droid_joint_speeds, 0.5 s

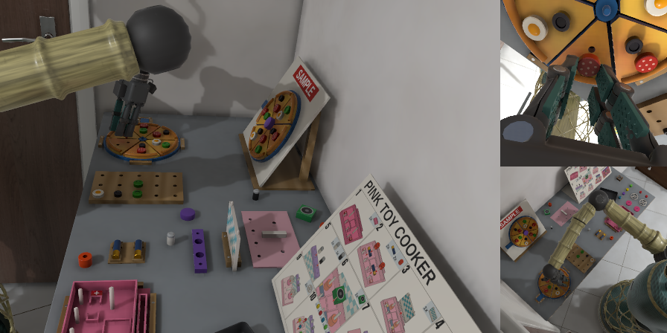R joints 109 15 67 101 -58 -76 -115, 610 103 67, -30 -4 -95, 16 -99 0, 25. Torso joints 530. Camera 280 -1102 683, 47 73 -50, 87 -48 11

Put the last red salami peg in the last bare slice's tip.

[-0.03, -0.01, -0.03, -0.03, -0.02, 0.03, -0.02, 0.83, 0.000]
